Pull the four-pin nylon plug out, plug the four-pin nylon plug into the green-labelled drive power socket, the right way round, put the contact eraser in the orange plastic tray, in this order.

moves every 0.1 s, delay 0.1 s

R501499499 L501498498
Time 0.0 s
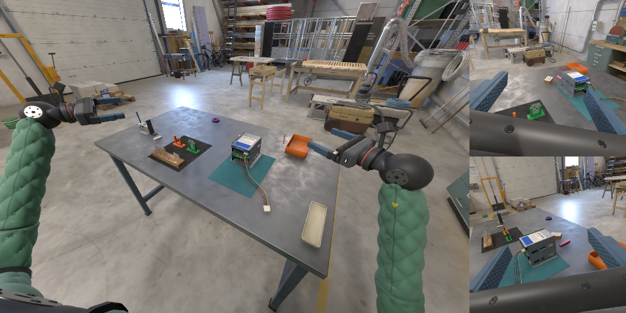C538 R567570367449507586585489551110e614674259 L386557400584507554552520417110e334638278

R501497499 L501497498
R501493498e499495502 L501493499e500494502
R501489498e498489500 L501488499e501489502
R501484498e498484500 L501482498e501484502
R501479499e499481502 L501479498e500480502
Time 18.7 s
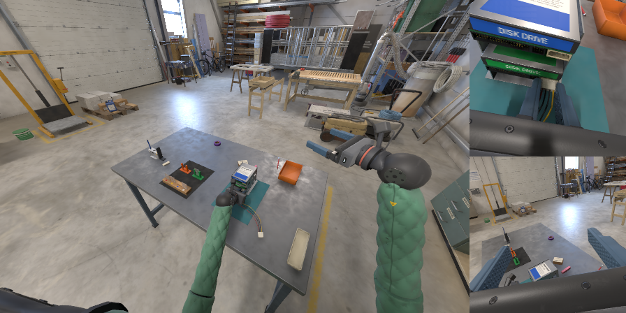C538 R567570368449507586585490551110e613674260 L506686405544552574586500449020e454691247

L498498496
L498498495
hold
hold
hold
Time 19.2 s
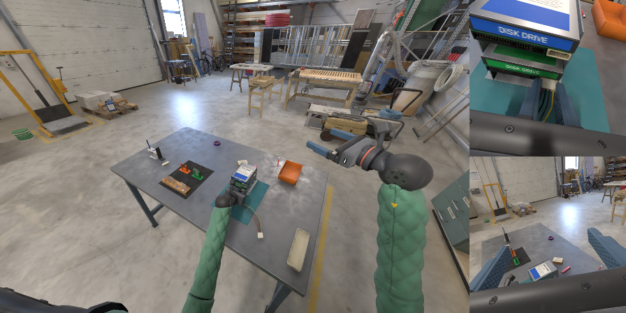C538 R566570366449507586585490551110e612674259 L506686404544550574586500449020e454691245

L499498497
L500498498500500500520
hold
hold
hold
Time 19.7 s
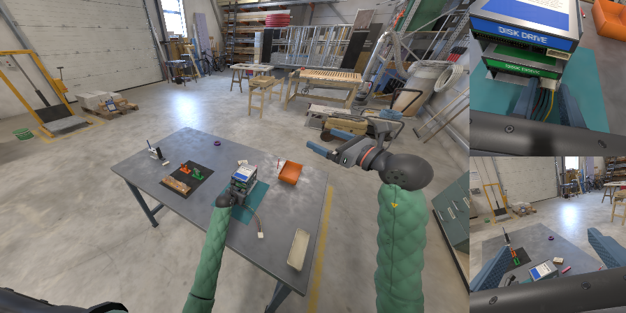C538 R566570367449507586585490551110e613674259 L506685405544551574586501449040e454691245

hold
L497497497
L494494493500500500525e495501500
L491487487
L489480483
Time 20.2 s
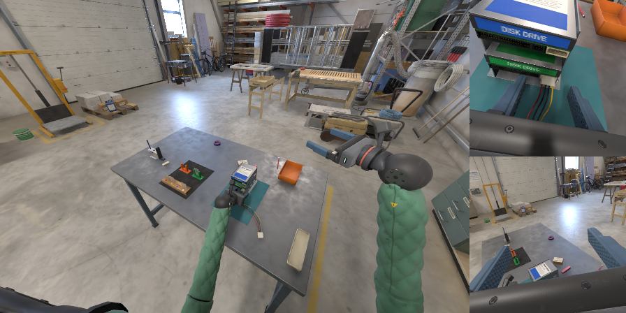C538 R566570367449507586585490551110e613674259 L504683402544551574586501449065e452691243

L488474480
L488472479e496500493
L489474482e495500496
L490479486
L493486491
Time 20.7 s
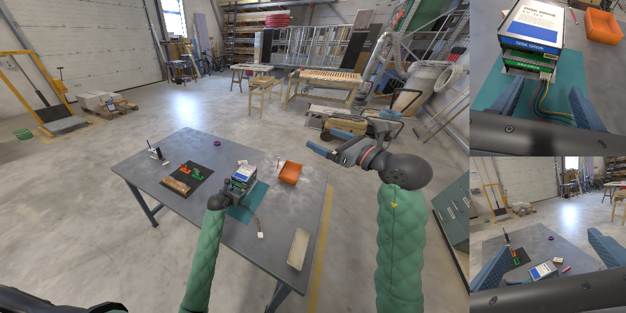C538 R566570367449507586585490551110e613674259 L499670392544551574586501449065e451692238

L496491494
L497494497
hold
L499499499
hold
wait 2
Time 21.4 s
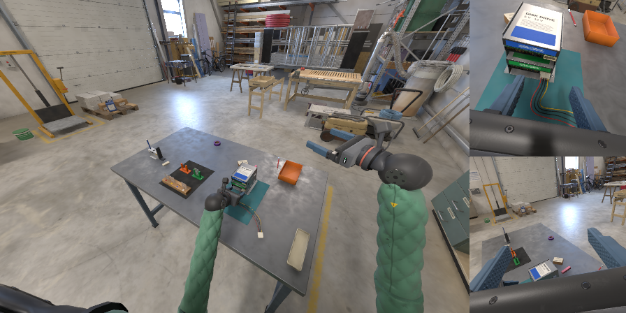C538 R566570367449507586585490551110e613674259 L498668391544551574586501449065e451692237

L494498502e504500505
L488498505e506500508
L478498511499500500500e506500513
L469499516498499501500e501500520
L460498521498499501500e488501527
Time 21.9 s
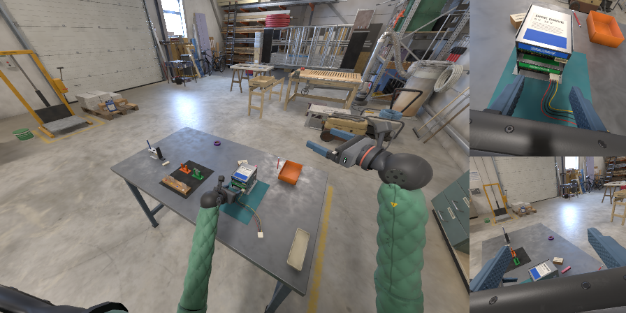C538 R566570367449507586585490551110e613674260 L489668396543552574586500449065e452692241

L455497524498499501500e493500530
L452497525498499501500e502499530
L453498525498498501500e493499533
L453498525497498501500e479499534
L453497525497499502500e474498534
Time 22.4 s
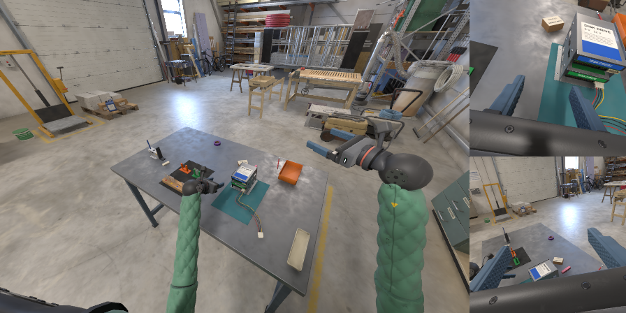C538 R566570367449507586585490551110e613674259 L462667411541557572587499451065e445692256

L452497525498499502500e473497533
L451498526498498501500e472496533
L453498525497498501500e472494533
L454497524497499502500
L453497525498499502500
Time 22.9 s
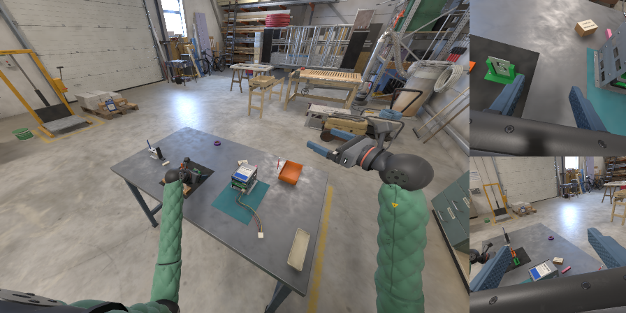C538 R567570367449507586585490551110e613674259 L439667423538561570588499453065e430689272

L452498525498499501500
L452497525498499501500e472489530
L453497525498499501500e471488529
L453497525498499501500e473487529
L453497525499498501500e475486529
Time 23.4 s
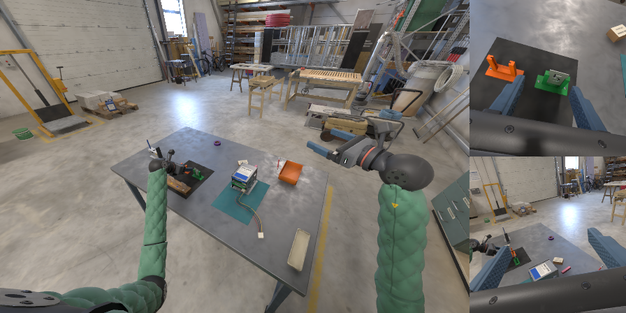C538 R567570366449507586585490551110e614674258 L414666437536564568589499454065e415683287

L454497524499498501500
L455497524498499501500
L454496525498499502500
L453497525498499502500
L453497524498499501500e474477529
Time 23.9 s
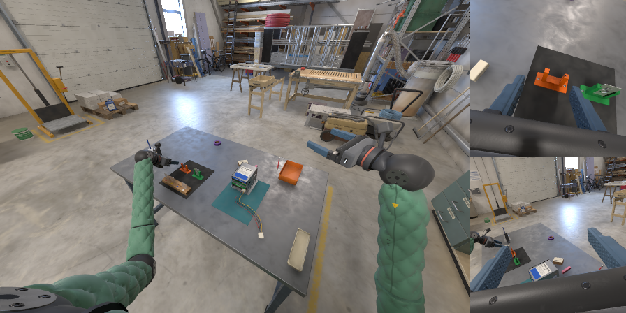C538 R567570366449507586585489551110e614674258 L386666453533567566590499456065e402674302

L455497524498498501500
L454499525498498502500
L457503525497499502500
L463508524497499502500
L471513522
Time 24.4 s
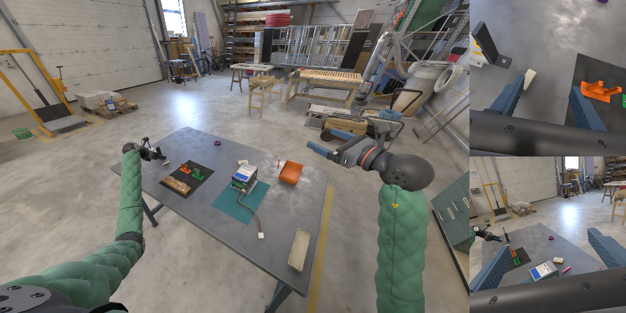C538 R567570366449507586585489551110e614674258 L365668465530571563591499458065e390661316

L482516517499499501500
L492516511
L499513506500499501500
L502508503
hold
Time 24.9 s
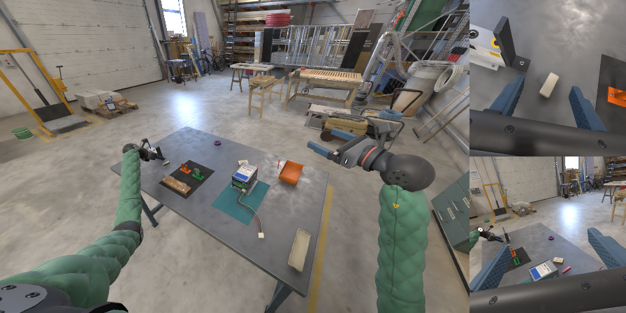C538 R567570366449507586585489551110e614674258 L359677472529572563591499459065e389657321

hold
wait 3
L502498498
hold
hold
L501497499
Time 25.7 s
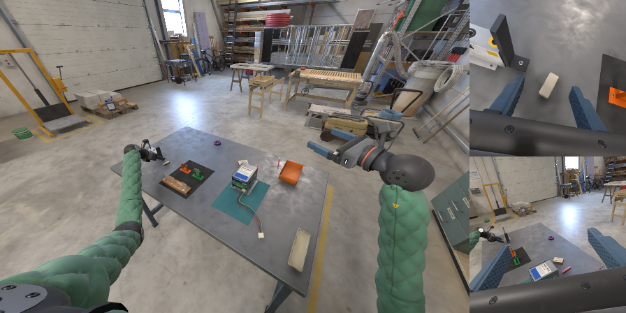C538 R567570366449507586585489551110e614674258 L360677472529572563591499459065e390657321

hold
L501498499500500500485
L502500499500502500500
L503502500500504500500
L504506502500508500500
L506510504500511500500
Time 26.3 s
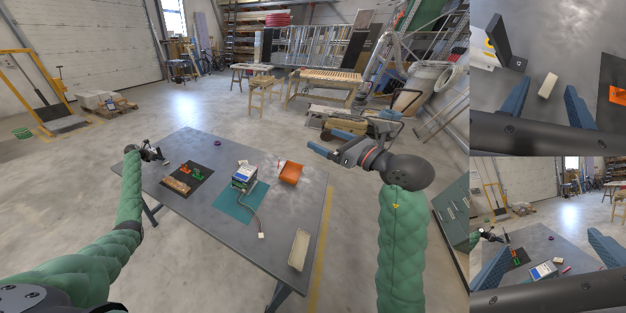C538 R567570366449507586585489551110e614674258 L361679473533572561588499453050e389655322

L507513504500513501500
L507514504501514501500
L506512503501513500500
L505509502500510500500
L505511503500506500500
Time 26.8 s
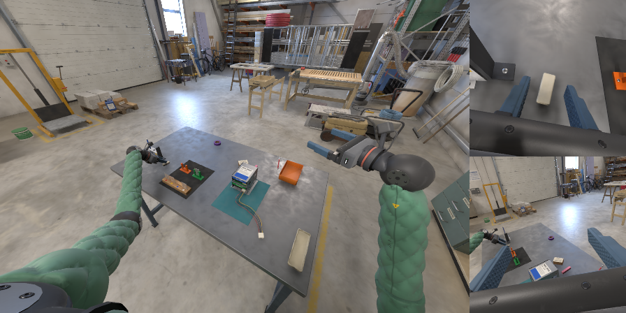C538 R567570366449507586585489551110e614674257 L364687475546572552575500434050e387648329

L506513504
L505511502
L503506501
L502501500
hold
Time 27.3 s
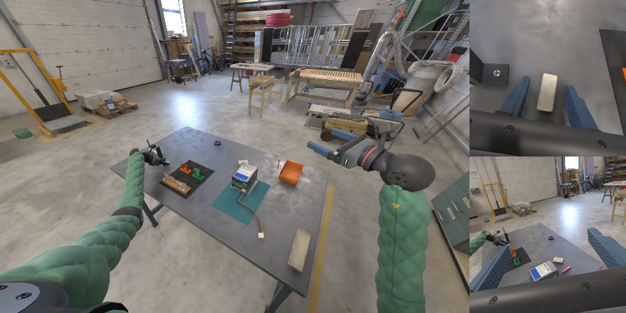C538 R567570366449507586585489551110e614674257 L365693477547572551573500432050e388646332

hold
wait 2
L501498499500500500460
L501498499500500500460
L500497498500500500460
L500497498
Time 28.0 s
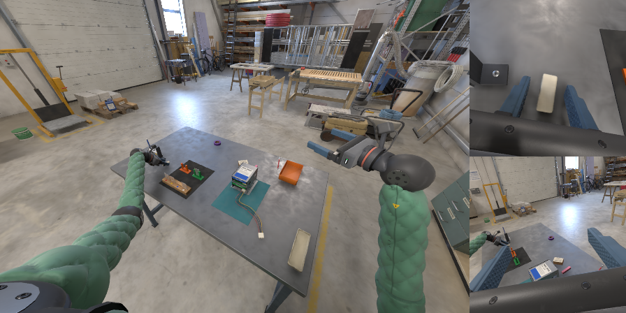C538 R567570366449507586585489551110e614674257 L365693477547572551573500432050e388646332

hold
hold
hold
L501498499500500500468
hold
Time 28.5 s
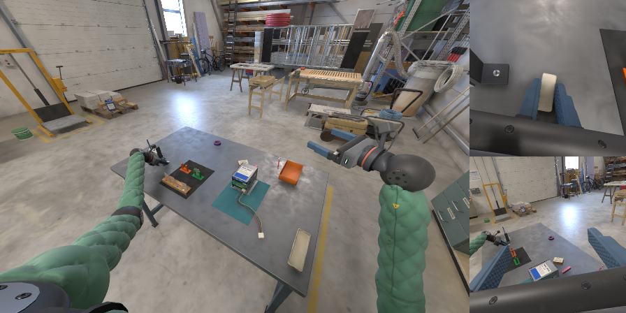C538 R567570366449507586585489551110e614674257 L365693477547572551573500432020e388646332

hold
L501497499
L502492498
L504485497
L506473496
L509460495e498499500
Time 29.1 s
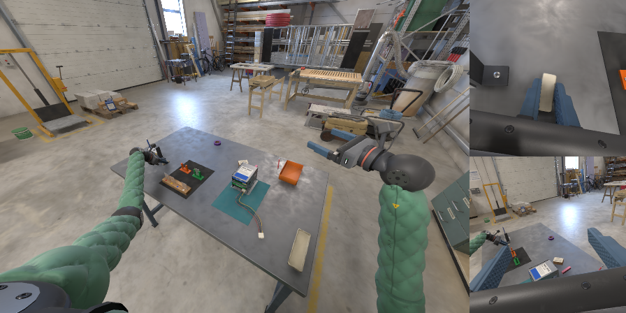C538 R567570366449507586585489551110e614674257 L367687476547572551573500432019e388648330

L517452494
L526450493
L539455492500501500500
L548465491
L557479491500501500500
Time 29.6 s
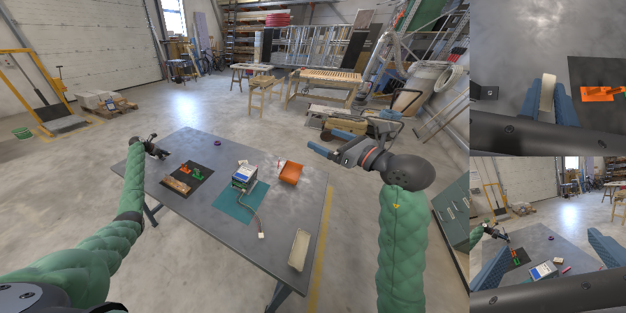C538 R567570366449507586585489551110e614674258 L383664473547573551573500432019e392653327

L559490492499502500500
L561495492
L560495492500502500500e525510499
L561496492e526509498
L561496492500501500500e528508500
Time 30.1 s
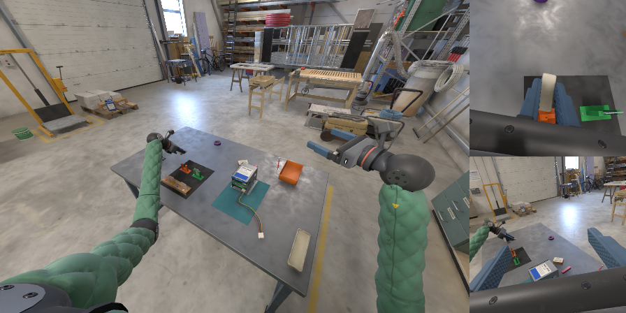C538 R566570366449507586585489551110e614673258 L412662470547573549572500430019e406661324

L561496492499501501500
L562497491499502501500
L560496492
L561497492500502500500
L559496492
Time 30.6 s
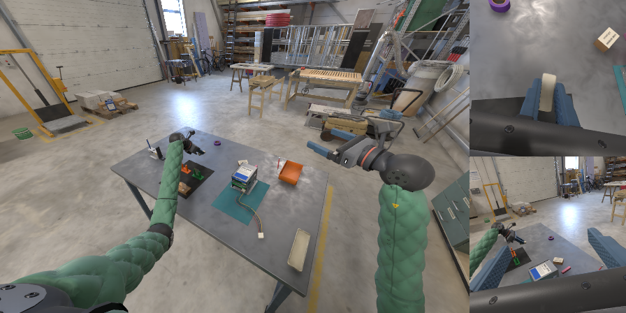C538 R566570366449507586585490551110e613674258 L448660466548574547570500428019e422665322

L561497492500501500500e530501502
L559497492500501500500e528499503
L559496491499502500500e530498504
L559496491e532497504
L559497492500501501500e532496504
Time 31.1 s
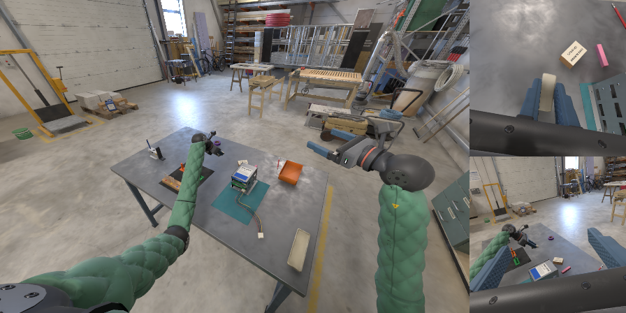C538 R566570366449507586585490551110e613674258 L480660462548575545568500427019e437667322

L560497492500502501500e533495504
L558496492e533494505
L559496492500501500500e533492505
L559497492500501500500e533491505
L559497492499501500500e534490505
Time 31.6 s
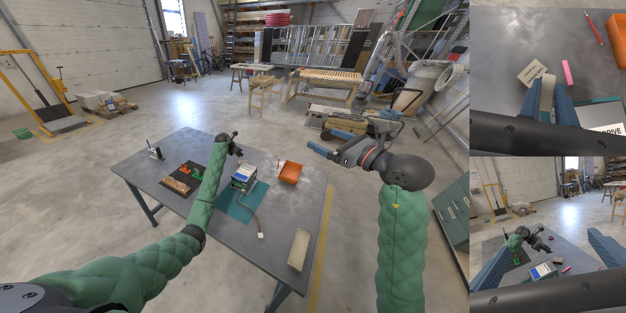C538 R566570366449507586585490551110e613674258 L510659459548576543566500425019e455665322

L558497492499501500500e533488506
L559495492500502500500e533487506
L558496492e533486506
L558497492500501500500e533485506
L558497492500501501500e533482506
